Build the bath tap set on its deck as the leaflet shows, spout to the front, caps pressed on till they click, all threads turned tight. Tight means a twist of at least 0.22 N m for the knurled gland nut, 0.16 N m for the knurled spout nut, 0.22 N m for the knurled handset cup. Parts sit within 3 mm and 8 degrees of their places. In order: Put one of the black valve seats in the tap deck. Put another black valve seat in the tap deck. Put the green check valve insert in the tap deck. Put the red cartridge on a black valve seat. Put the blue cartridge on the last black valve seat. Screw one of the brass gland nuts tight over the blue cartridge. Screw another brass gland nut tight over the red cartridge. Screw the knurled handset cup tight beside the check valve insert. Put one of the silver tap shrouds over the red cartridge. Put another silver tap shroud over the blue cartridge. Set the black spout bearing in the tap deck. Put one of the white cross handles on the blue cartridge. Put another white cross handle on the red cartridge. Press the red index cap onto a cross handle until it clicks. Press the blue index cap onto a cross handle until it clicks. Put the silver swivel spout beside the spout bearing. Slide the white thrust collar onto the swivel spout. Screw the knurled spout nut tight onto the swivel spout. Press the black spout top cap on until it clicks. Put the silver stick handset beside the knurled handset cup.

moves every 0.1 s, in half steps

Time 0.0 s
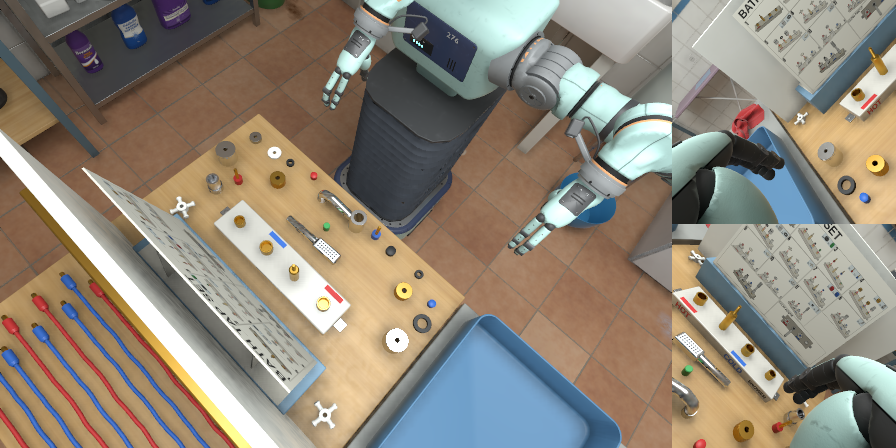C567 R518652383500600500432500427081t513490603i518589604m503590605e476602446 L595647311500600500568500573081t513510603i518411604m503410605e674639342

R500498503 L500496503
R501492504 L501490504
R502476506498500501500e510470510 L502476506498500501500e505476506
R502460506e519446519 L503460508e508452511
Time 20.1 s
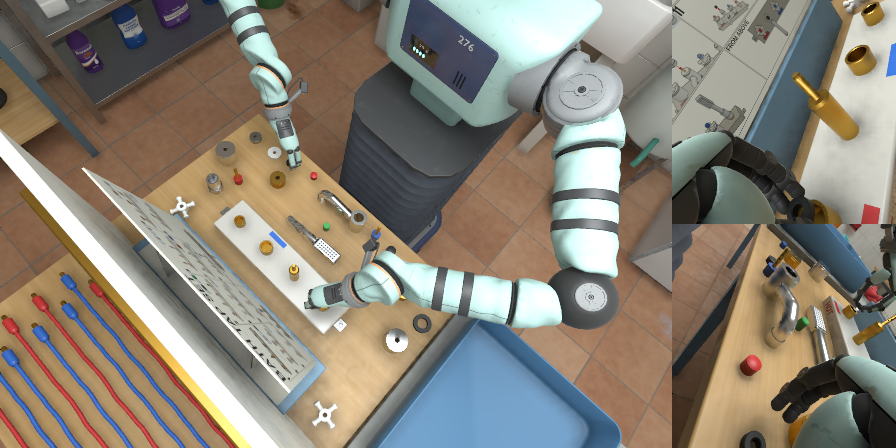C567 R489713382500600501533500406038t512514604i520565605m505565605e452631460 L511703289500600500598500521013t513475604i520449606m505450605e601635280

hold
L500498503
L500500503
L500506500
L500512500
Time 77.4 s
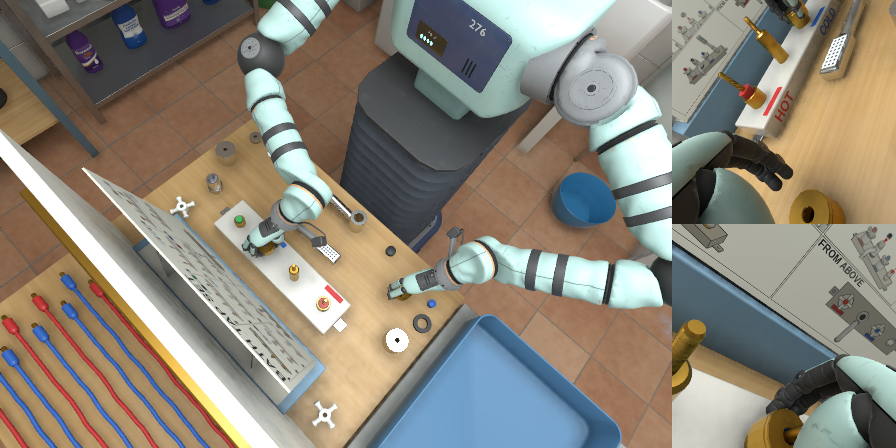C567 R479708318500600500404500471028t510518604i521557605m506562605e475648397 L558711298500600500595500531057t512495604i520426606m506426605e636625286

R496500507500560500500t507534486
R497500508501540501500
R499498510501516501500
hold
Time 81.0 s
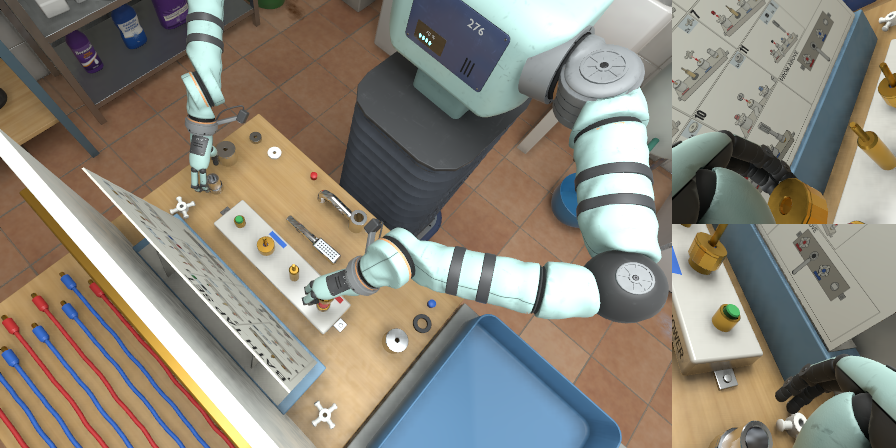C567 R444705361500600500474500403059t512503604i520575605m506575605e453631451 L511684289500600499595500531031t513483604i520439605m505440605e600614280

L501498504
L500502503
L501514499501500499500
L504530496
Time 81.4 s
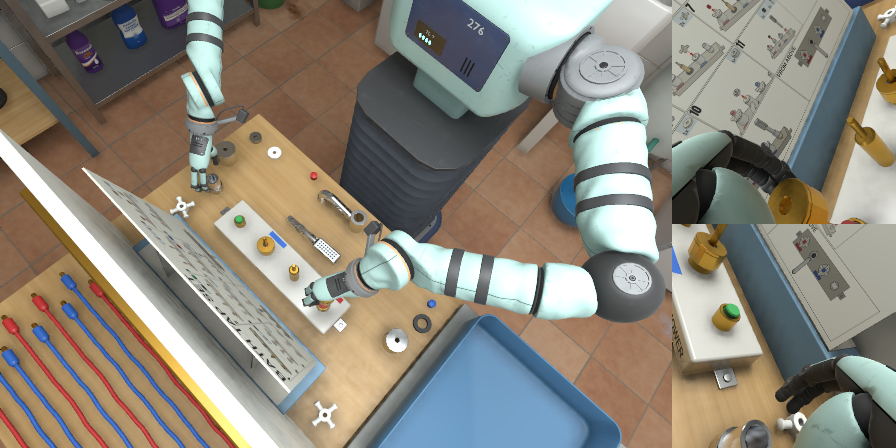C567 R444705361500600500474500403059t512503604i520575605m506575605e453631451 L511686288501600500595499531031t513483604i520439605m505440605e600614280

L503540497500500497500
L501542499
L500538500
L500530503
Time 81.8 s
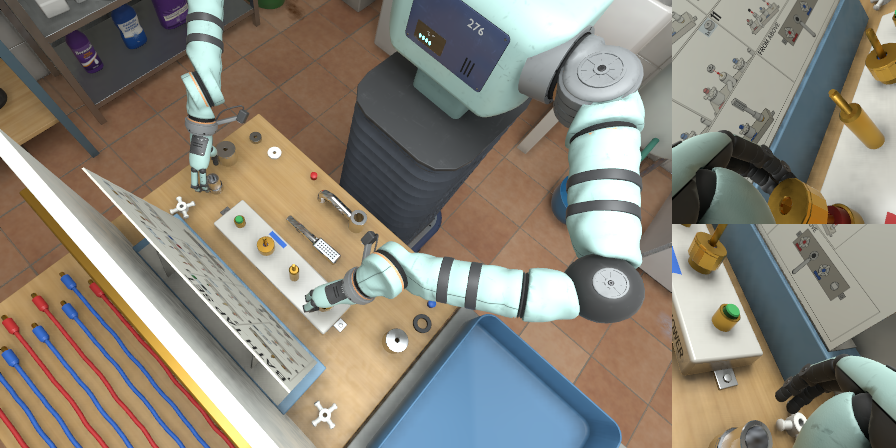C567 R444705361500600500474500403059t512503604i520575605m506575605e453631451 L511696288502600500595498530031t513483604i520439605m505440605e599620281

L500518503
L500510503
hold
hold
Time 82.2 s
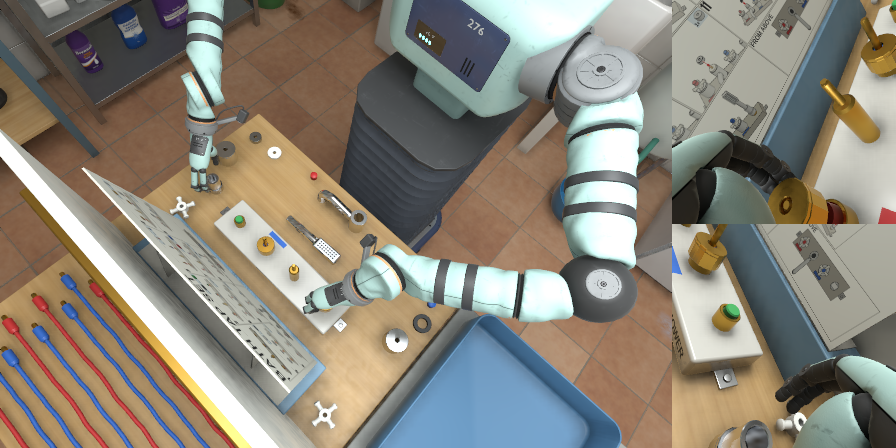C567 R444705361500600500474500403059t512503604i520575605m506575605e453631451 L512698287502600500595498531031t513483604i520439605m505440605e598623281

hold
L499514507501500501500
L499528510504500501500
L500532508
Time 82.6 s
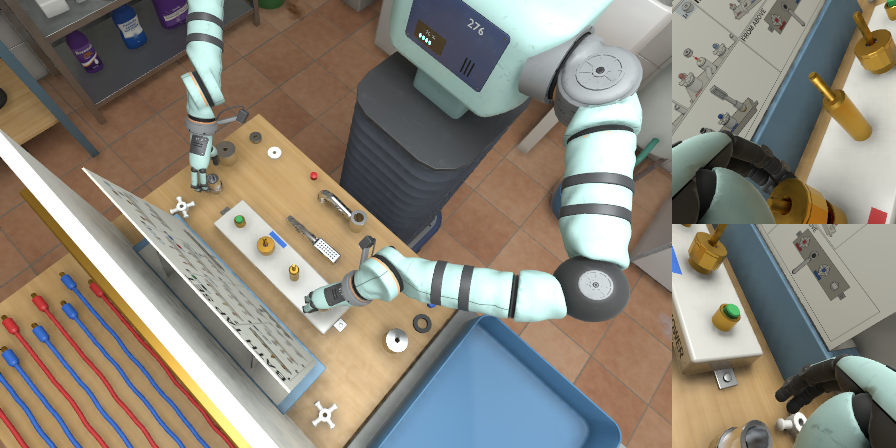C567 R444705361500600500474500403059t512503604i520575605m506575605e453631451 L511702288501600502595498531031t513483604i520439605m505440605e598625282

L500530506
L500520506
L500512503
L500504503
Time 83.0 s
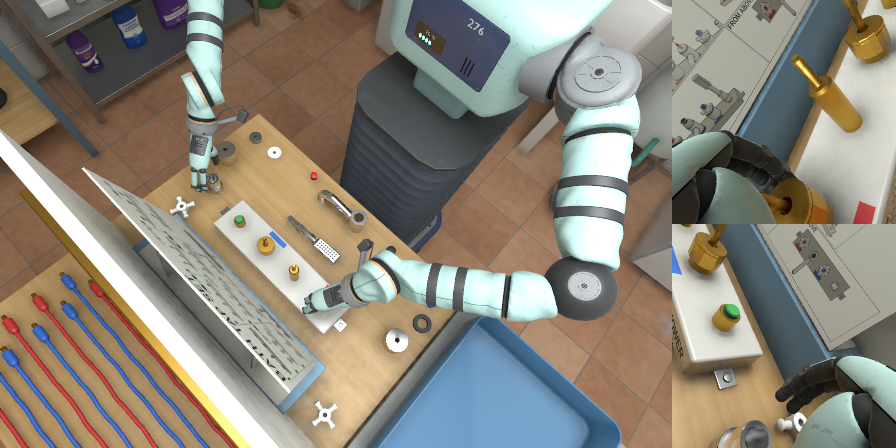C567 R444705361500600500474500403059t512503604i520575605m506575605e453631451 L511707289501600502595498531031t513483604i520439605m505440605e597629283

hold
L500502503500500500500
hold
Lt501484496i499509498m500508497
Lt500494499i500503499m500503499
L503500503500500500500t500501500i500499500m500499500
L509500506497500508500t500501500i500498500m500498500
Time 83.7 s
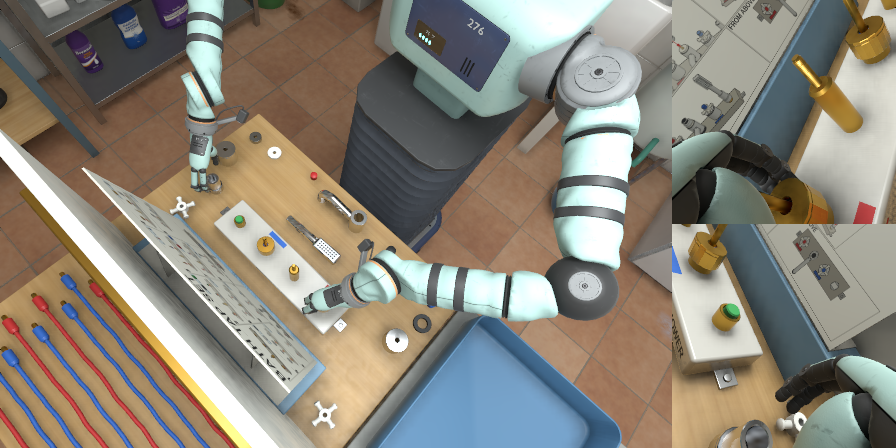C567 R443705361500600500474500403059t512503604i520575605m506575605e453631451 L511707289500600502595500531034t513485604i520438605m505439605e598629283

L514500508492500517500t500502500i500498500m500498500
L518500510489500526500t500502500i500498500m500498500
L521498515489500528500t500505500i500497500m500496500e561542512
L514496528492500517500t500508500i499494500m500494500
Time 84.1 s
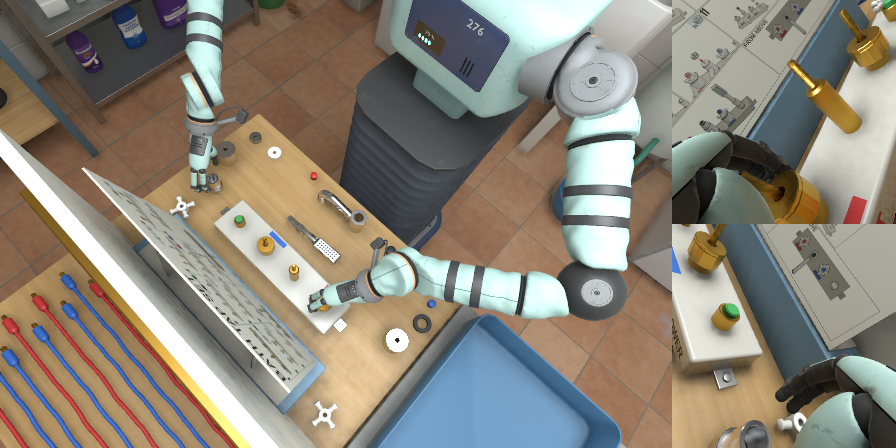C567 R443705361500600500474500403059t512503604i520575605m506575605e453631452 L514707290483598494594518530047t513488604i521428606m504428606e608637284

L506496542m501496499
L514496545
L526496537i500500499m501505498
L537498520i500501500m500508499
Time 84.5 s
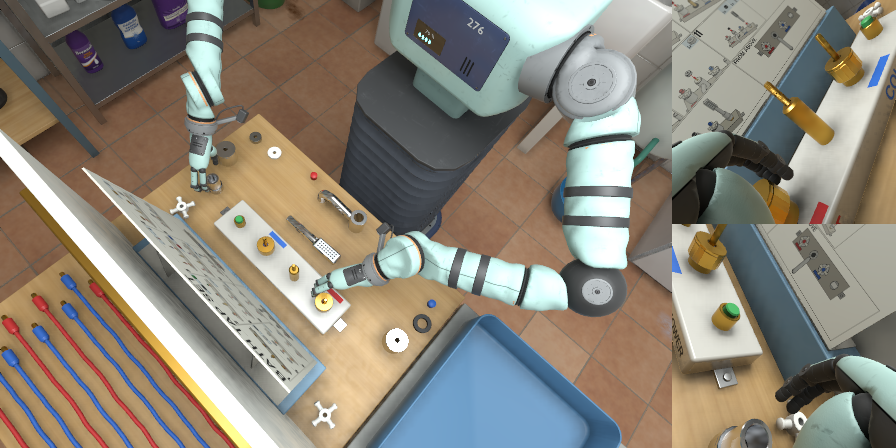C567 R443705361500600500474500403059t512503604i520575605m506575605e453631452 L517707298482598494593519530056t512493604i520427605m507421605e611641286

L542498500m499510499
L538498479m498510499
L527498462m497508499
L515502453m496503500
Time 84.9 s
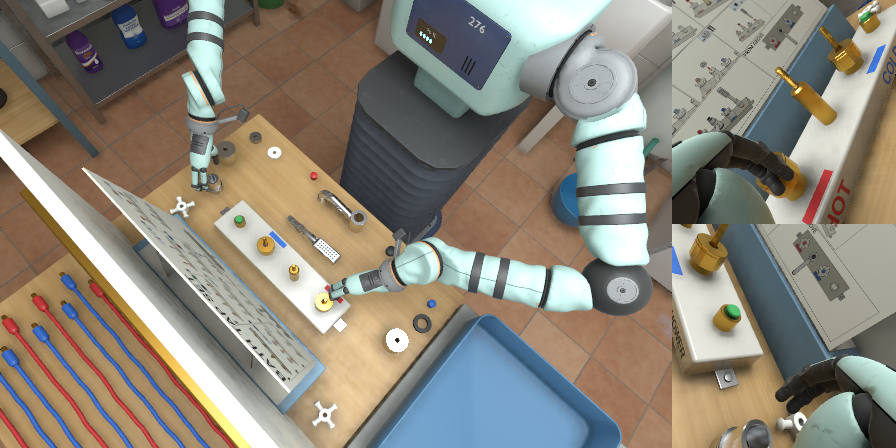C567 R444705361500600500474500403059t512503604i520575605m506575605e453631451 L524706293481598494594520529049t512494604i520429606m507434603e619638286

L505504455m497499501
L489502460500498500500m498498501
L472498469m500496501
L462498487i500492500
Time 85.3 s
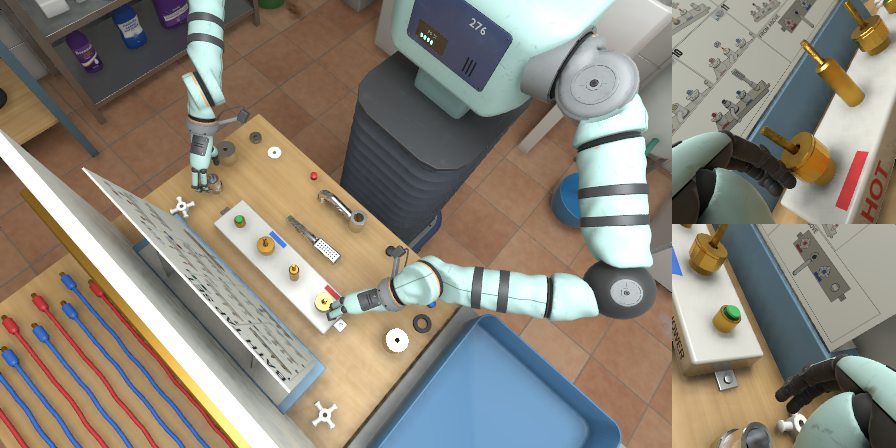C567 R444705361500600500474500403059t512503604i520575605m506575605e453631451 L522707285481598494593520530048t513493604i518435605m505431605e618636285

L456500507i502489500m501497501
L460498526i503489499e466506500
L470496544i503493499
L485496550i503499499
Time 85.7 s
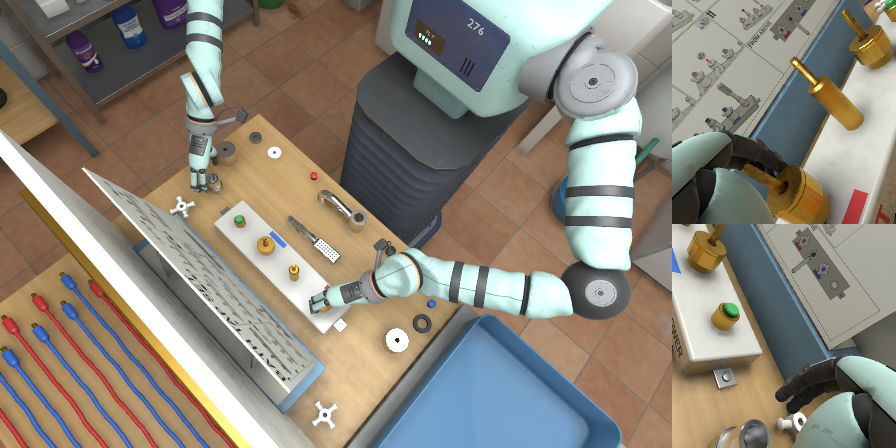C567 R443705361500600500474500403059t512503604i520575605m506575605e453631451 L514707290481598493593520530056t513493604i520423605m505426606e610638285

L496496547i501502500
L512498542i500504500
L527498535i499505501m501507499
L538498518t500499500m500509499
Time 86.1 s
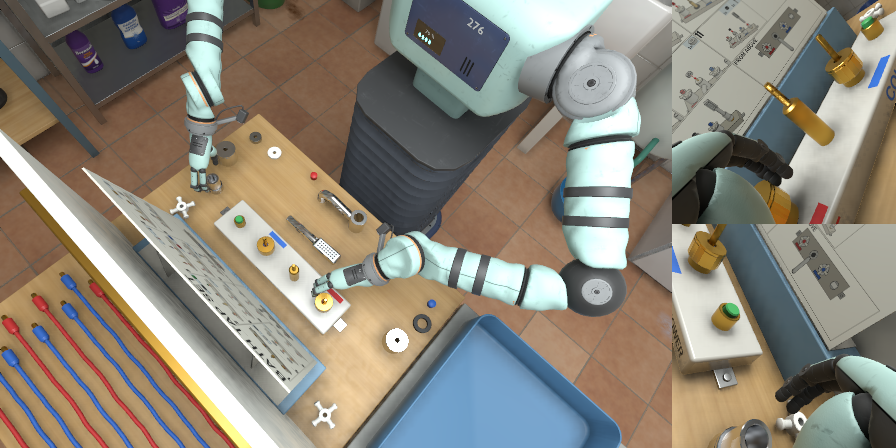C567 R443705361500600500474500403059t512503604i520575605m506575605e453631452 L517707298481598494593520530056t512494604i520427605m507423606e612641286

L542498500m499510498
L535498479m498509499
L527500462m497506499
L517502455
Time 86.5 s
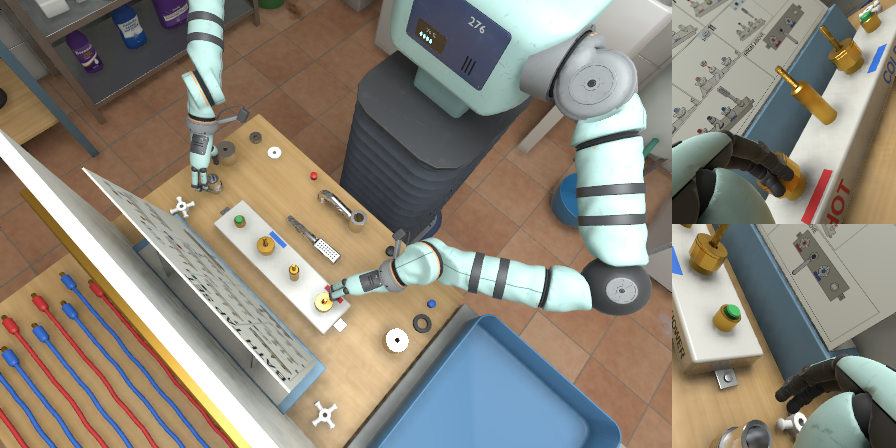C567 R444705361500600500474500403059t512503604i520575605m506575605e453631451 L524707293480598494593521529048t513493604i520429605m506435604e619639286

L505502455m498498501
L489500460m498497501
L472500469i500495500m500495501e473486490
L462500487i501492500
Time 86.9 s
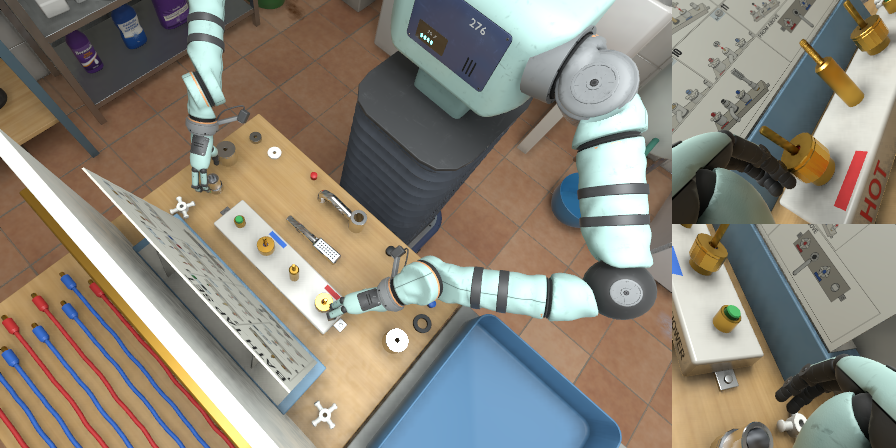C567 R444705361500600500474500403059t512503604i520575605m506575605e453631451 L522707285480598494593521530047t513493604i518436605m505430605e617635284

L455500506i502489500
L460496526i503489499
L470496544i503492499
L485496550i503499500
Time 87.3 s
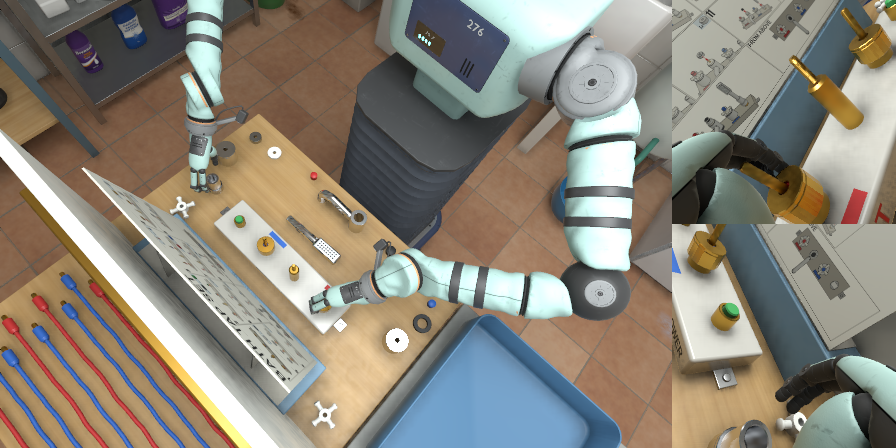C567 R443705361500600500474500403059t512503604i520575605m506575605e453631452 L514707290481598494593520530055t513493604i520423604m505426605e610638285

L496496547i501502500
L512498542i500505501
L527498535m501507499
L538498518m500508499
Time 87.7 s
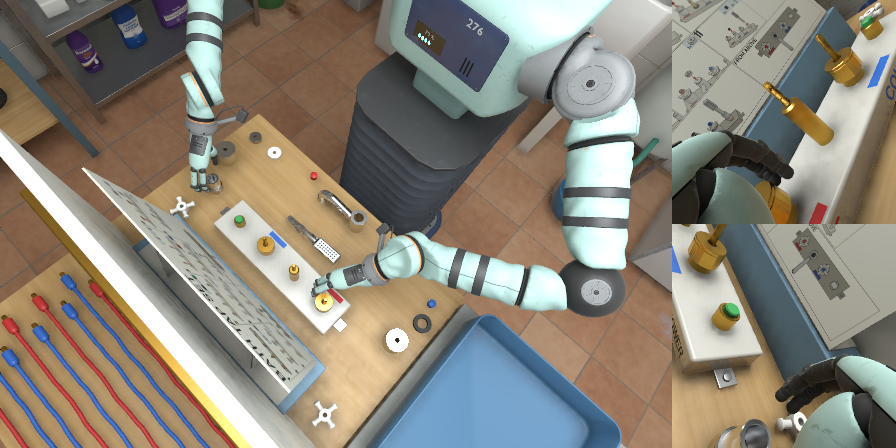C567 R443705361500600500474500403059t512503604i520575605m506575605e453631452 L517707298481598494593520530056t512493604i521427605m507422605e611641286

L542498500i499502500m499511499
L537498477m498511500
L528500460m497508500
L518502453e516474493
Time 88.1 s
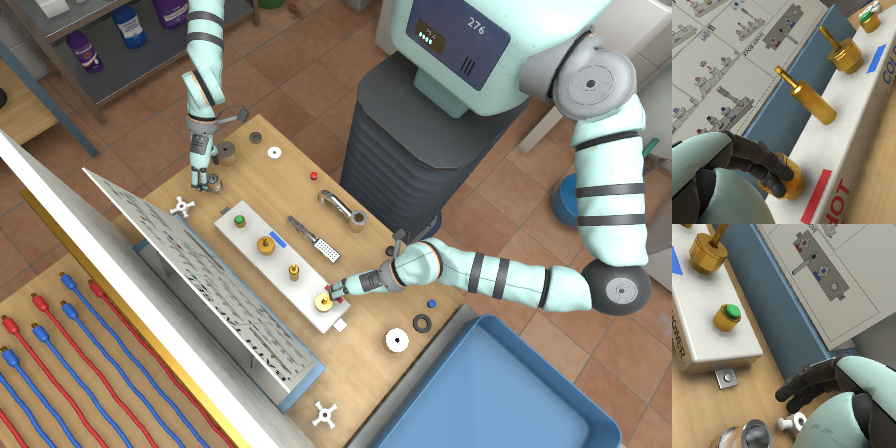C567 R444705361500600500474500403059t512503604i520575605m506575605e453631451 L524707293480598494593521529048t512493604i520429605m506435604e619639286

L507504453m498498501
L490502453m499496500
L476498456i500495500m500495500
L456498476i500493500m500495500
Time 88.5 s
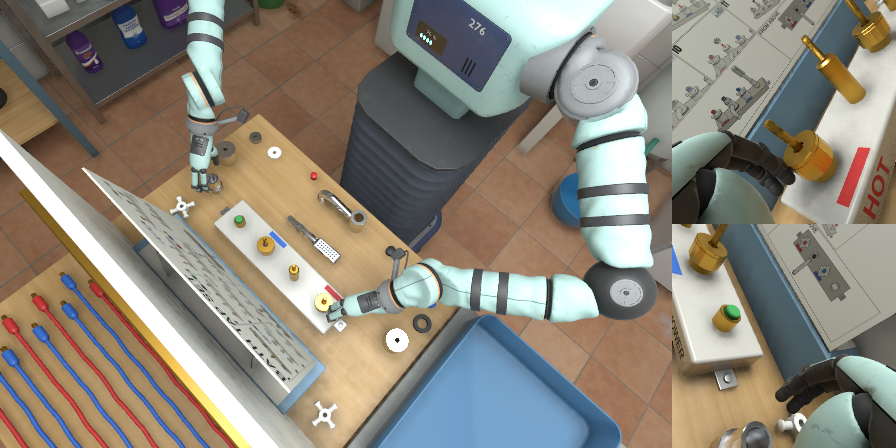C567 R444705361500600500474500403059t512503604i520575605m506575605e453631451 L521707284481598494593520530049t513493604i520430605m505431605e617635284

L445498499500498497500i501494500
L455498517503488489500
L469498528508478480500i501500500
L479498524510474476500i500501500
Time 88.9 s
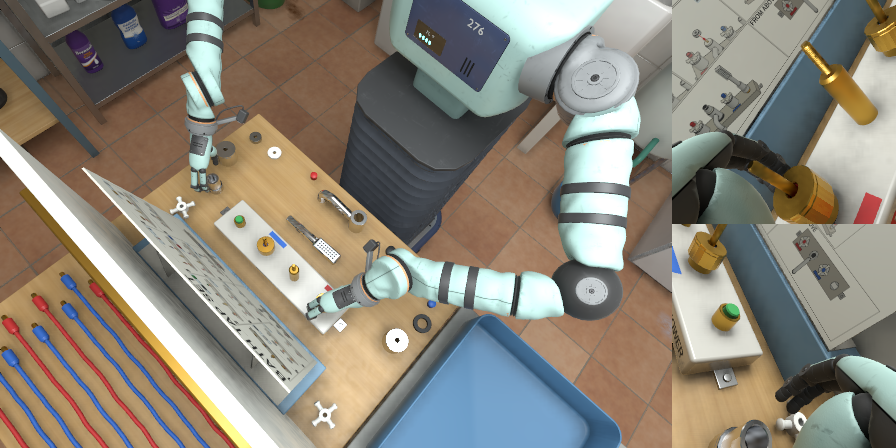C567 R443705361500600500474500403059t512503604i520575605m506575605e453631451 L513708287492600497591509541052t513493604i520427605m505428605e605636284

L485498516508476477500
L492498509504486487500
L499498504501496496500i500501500
L500498503
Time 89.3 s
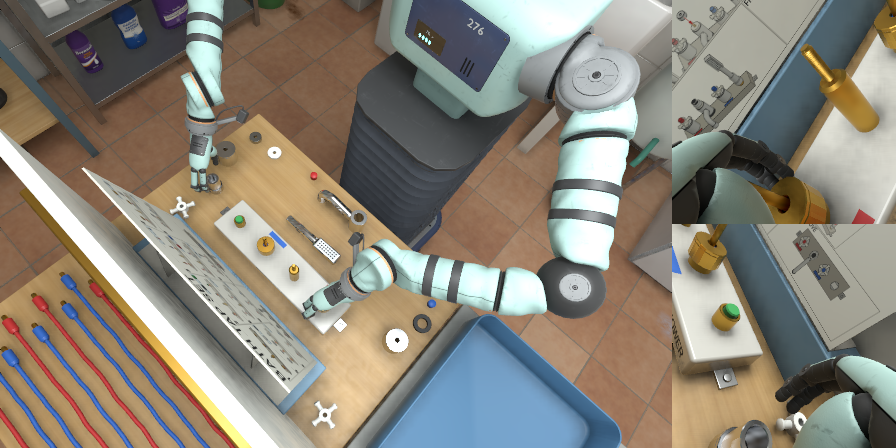C567 R443705361500600500474500403059t512503604i520575605m506575605e453631451 L511708289500600500587500549052t513493604i520428605m505428605e598635284

hold
L500498503500494500500t500497500i500503500m500503500e499496499
L500498503500460500500t500494500i500505500m500505500e490514507
L500498503500424500500i500505500
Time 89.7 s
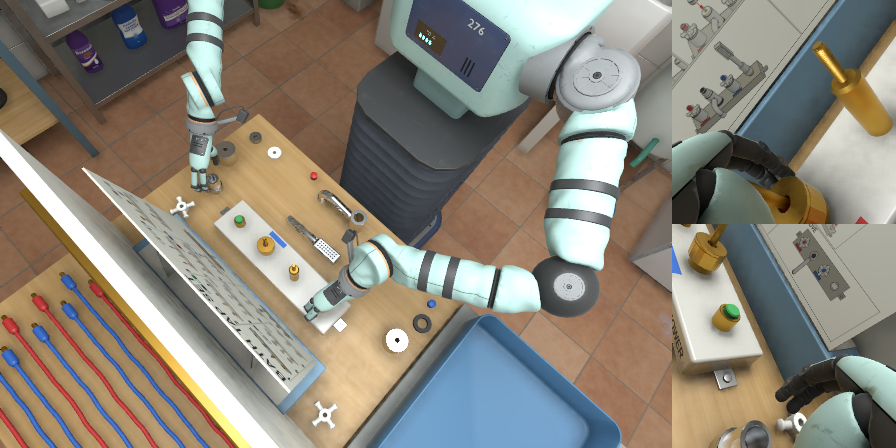C567 R444705361500600500474500403059t512503604i520575605m506575605e453631451 L511708289500600501575499566045t513489604i520431605m505432605e596636285

L500498503499408501500t500495500i500505500m500505500
L501498504497408500500t500496500i500505500m500505500e452540528
L500498506499424499500t500496500i500505500m500505500
L499498504499446499500t500496500i500505500m500505500
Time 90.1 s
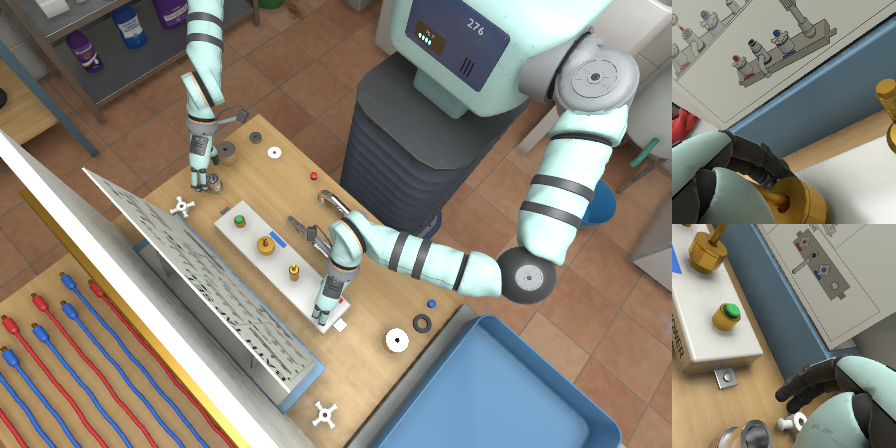C567 R443705361500600500474500403059t512503604i520575605m506575605e453631451 L511708289500600501524499597035t513485604i520437605m505437605e587644291

L500498503497472500500t500496500i500505500m500505500
L501498501497498500500t501495500i499503500m500502500
L501498501500532500500t502481496i499508498m500508497
L501498501500560500500t504468490i498515496m500514495
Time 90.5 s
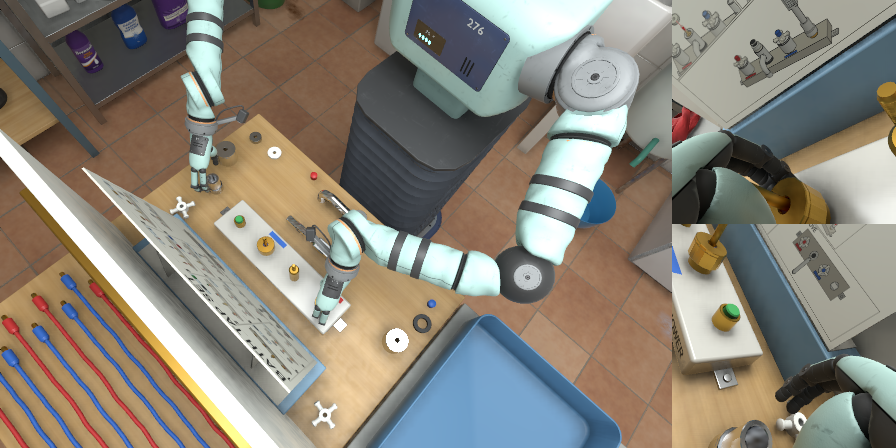C567 R444705361500600500474500403059t512503604i520575605m506575605e453631451 L511708289500600500533500595032t513484605i520439605m505439605e587645291

L501498501500570500500t503465487i498517495m500516494e545466472
L499498501500574500500t503464486i498519495m499517494
L499498501500574500500
L499496501500574500500
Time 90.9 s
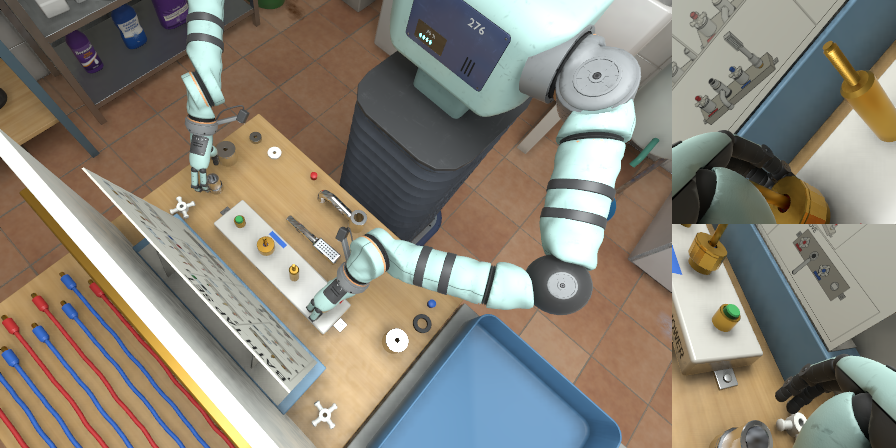C567 R444705361500600500474500403059t512503604i520575605m506575605e453631451 L512708289500600500577500563030t514482605i520439605m504440605e595638286

L499498501500574500500i497520494
L499498504500574500500e508450483
L499498504501574499500
L500500506503572500500t502468488i499518495m501515495
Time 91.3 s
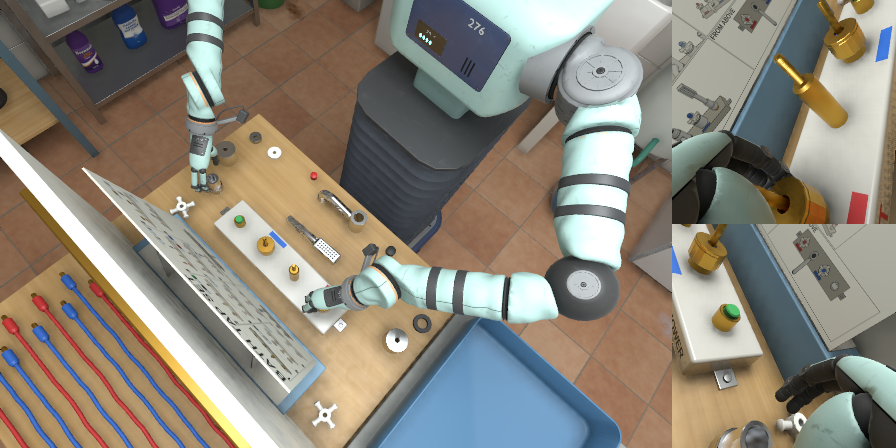C567 R444705361500600500474500403059t512503604i520575605m506575605e453631451 L511708289501600500599499512030t513482605i519439605m503440605e596627283

L500498506501562501500t502467486i499519494m501516494
L500498503499548501500t502465485i499520494e463454500
L499498501497542500500m501517493
L500498503499550499500t501468488i498517495m500515494
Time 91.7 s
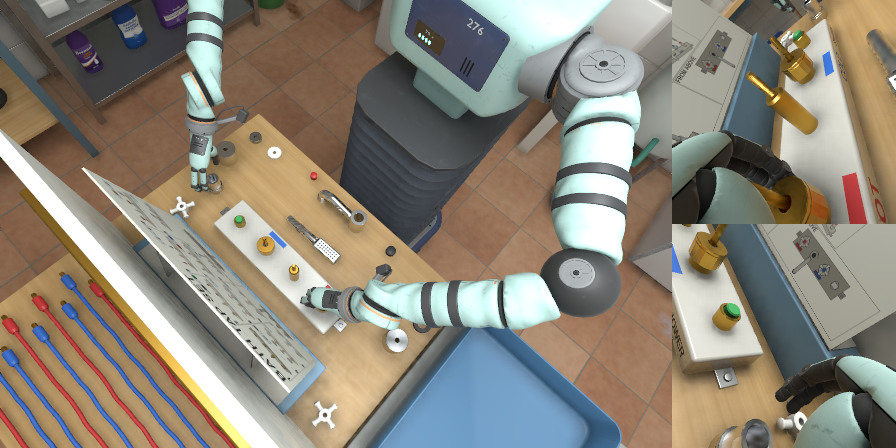C567 R444705361500600500474500403059t512503604i520575605m506575605e453631452 L511708288500600499597499475030t513482604i521439605m505441605e590619282

L500498503501564499500t502465486i497519495m500516494
L500498506500574500500t501468488i497517495m500514495
L500496506500576500500t502465486i497520494m500516494e472542520
L500496506500556500500t501468488i498518495m500514495
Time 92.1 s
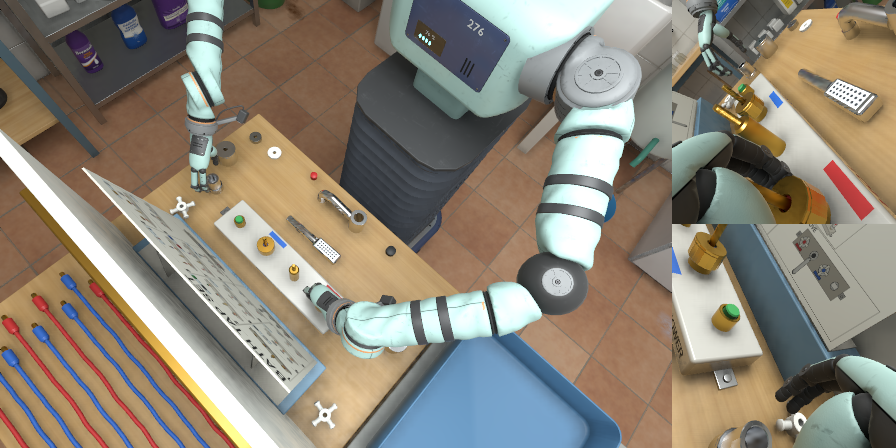C567 R443705361500600500474500403059t512503604i520575605m506575605e453631452 L511708289500600500571500430030t514482604i520439605m505440605e590633285

Lt500473491i499516496m500512496
L501496504500506500500t500470489i499517495m500513495
Lt500466487i498519495m500515494
Lt500465485i498520494m500516493
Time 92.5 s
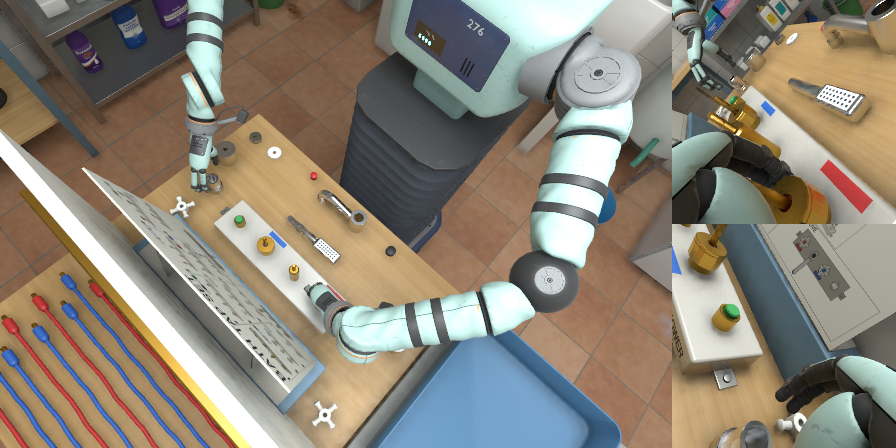C567 R444705361500600500474500403059t512503604i520575605m506575605e453631452 L511708289500600500567500426030t514482604i520439605m505441605e588634286

Lt500466487i498519495m500515494
Lt499483496i499509498m500507498
L501496504499498499500t501500500i499500500m499500500
L501498504499496499500t500501500i500499500m500499500
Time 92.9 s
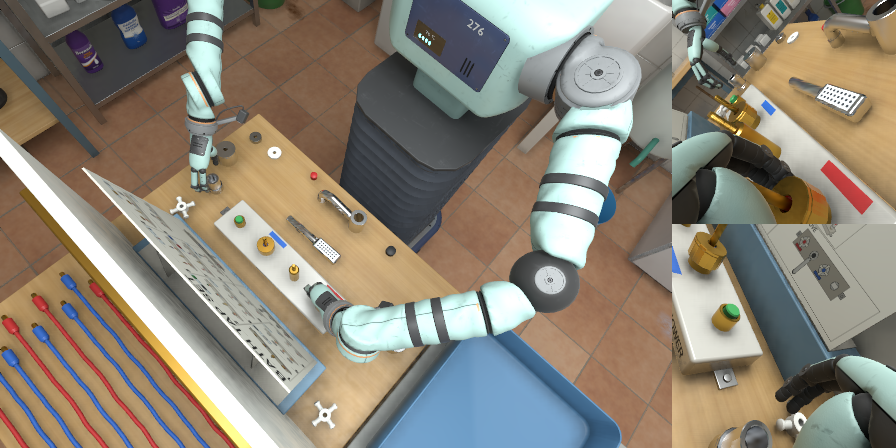C567 R443705361500600500474500403059t512503604i520575605m506575605e453631452 L511708289500600500568500426033t514484605i520438606m505440605e588634286

L501498504500496500500t500501500i500498500m500498500
L501498504500476500500t500501500i500498500m500498500
L501498501497442500500t500502500i500497500m500497500
L501498501497426500500t500507500i500494500m500492500e530454481
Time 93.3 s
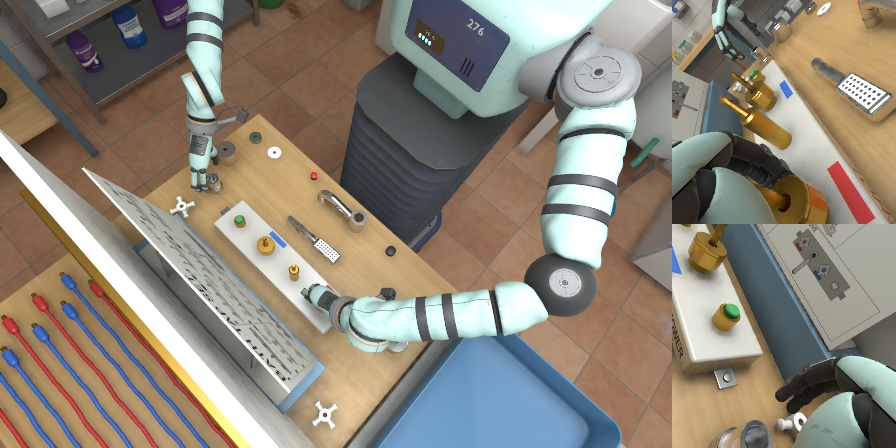C567 R444705361500600500474500403059t512503604i520575605m506575605e453631451 L511708288501600499586499450038t514486605i520435606m505436605e592631284

L501496504499430501500t499505500
L500498503499438501500t499503500i500497500m500496500
L499498504501450501500t499500500i500501500m500501500
L500496508503464500500t500499500i500501500m500502500
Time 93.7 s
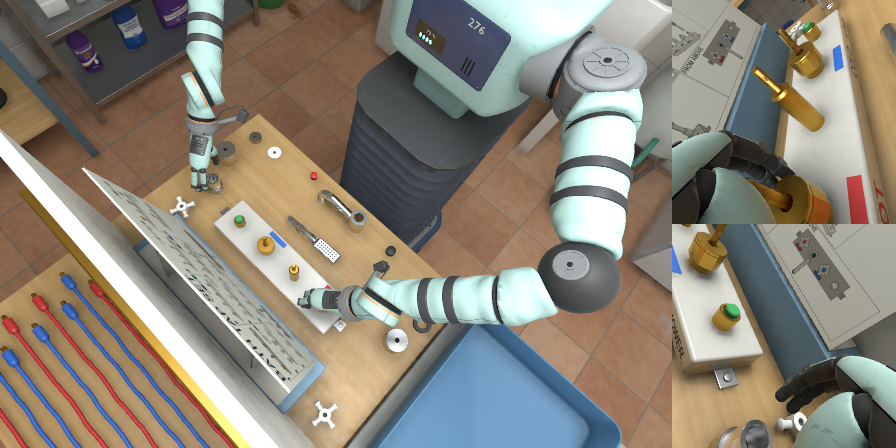C567 R443705361500600500474500403059t512503604i520575605m506575605e453631451 L511708288500600500599500489046t513490605i520432606m505432605e587615283

L503496508503468500500t500499500m500501500
L504498501500468500500
L503498500499468501500
L500498503499474501500
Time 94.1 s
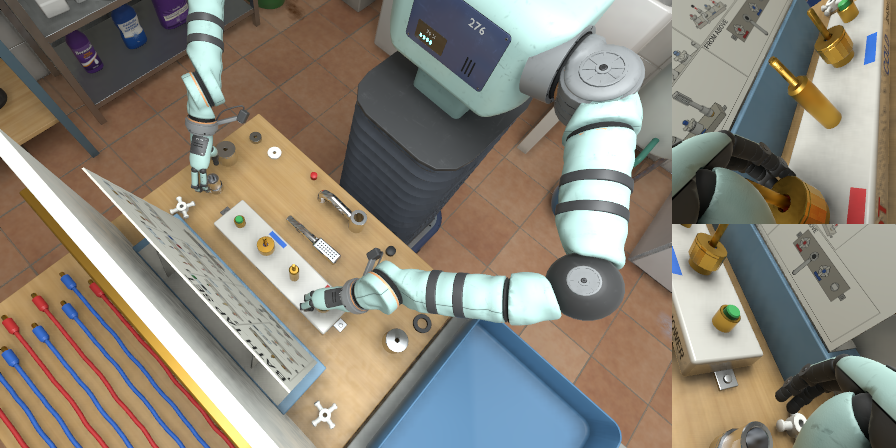C567 R444705361500600500474500403059t512503604i520575605m506575605e453631451 L511708289500600500599500513045t513490605i520432606m505432606e594623282

hold
hold
hold
hold
Lt500495500i500505500m500505500
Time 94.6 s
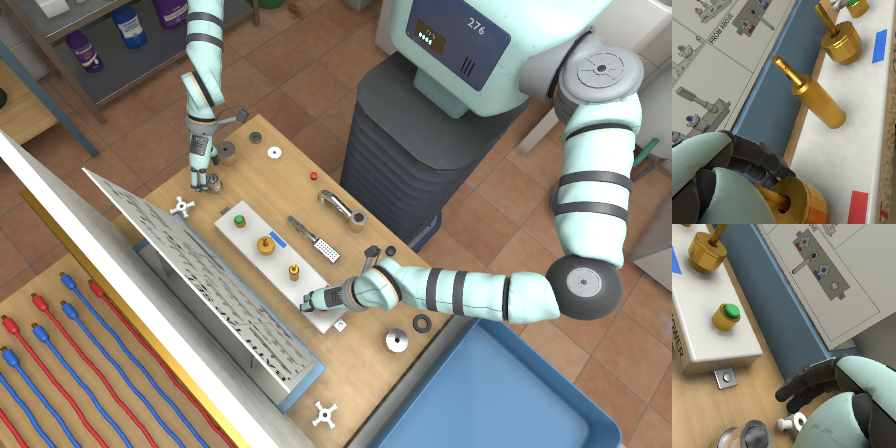C567 R444705361500600500474500403059t512503604i520575605m506575605e453631451 L511708289500600500599500516045t513489605i520432606m505432606e595625282

hold
L500498503500502500500i500505500m500505500
L500498503500504500500t500496500i500506500m500505500
L500498503500504500500t500495500i500504500m500505500
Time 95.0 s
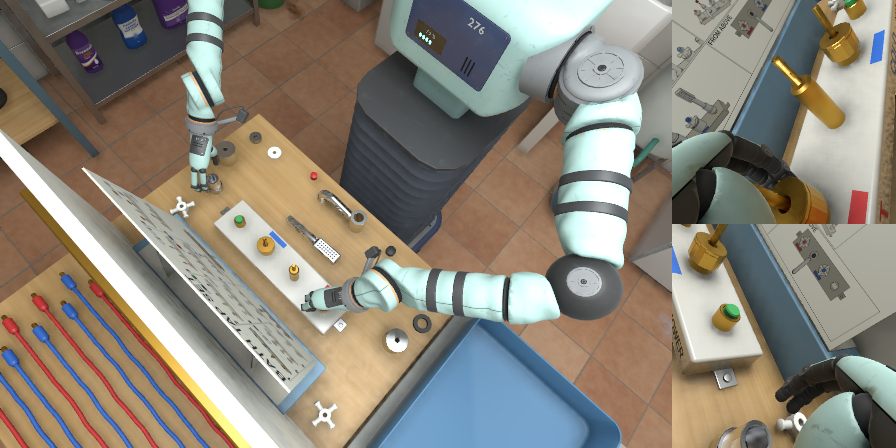C567 R444705361500600500474500403059t512503604i520575605m506575605e453631451 L511708289500600500599500514034t513485605i520437606m505438606e595625282

L500498503500506500500t499500500i500501500m500506500
L501498504500514500500t500487497i499507498m500506498
L501498504499524499500t502474492i498514496m500511495
L501500507500530500500t503464486i498520494m500516493
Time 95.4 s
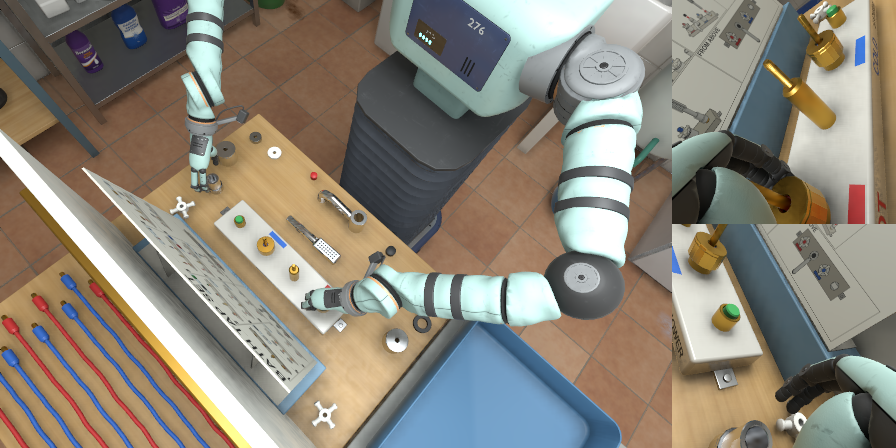C567 R444705361500600500474500403059t512503604i520575605m506575605e453631451 L511708288500600500600500500031t514483604i520438605m505440605e593621282

L500498506500532500500m500516493e449444506
L499496504499532499500i498521494m500517493e484488501
L499496504499542499500
L500496506500556500500t498465486
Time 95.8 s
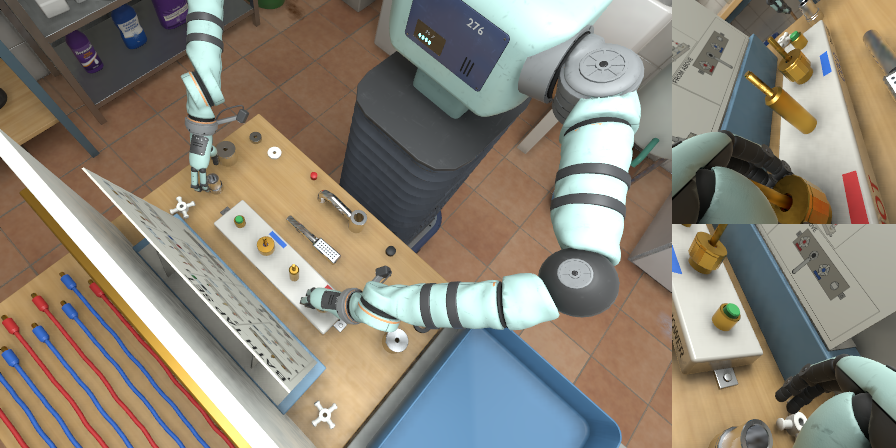C567 R443705361500600500474500403059t512503604i520575605m506575605e453631451 L511708288501600500596499472030t518482605i521439605m504441605e590620282

L501496507501566501500
L501496507500572500500
L500496508500560500500t495466486
L501496510500530503500
